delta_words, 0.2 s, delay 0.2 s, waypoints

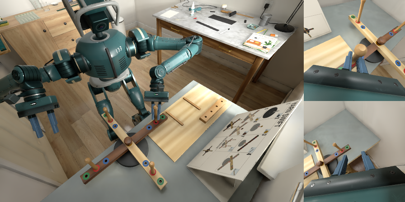R -393 462 258, 22 72 -66, -95 1 -31, 43. L -9 586 392, -7 66 -75, -100 0 10, 14. Base. Camera 716, -4 77 64, 100 5 0

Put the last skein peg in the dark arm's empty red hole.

R left 1 down 1 away 1 tipaway 0 L down 6 close 2 B500500500
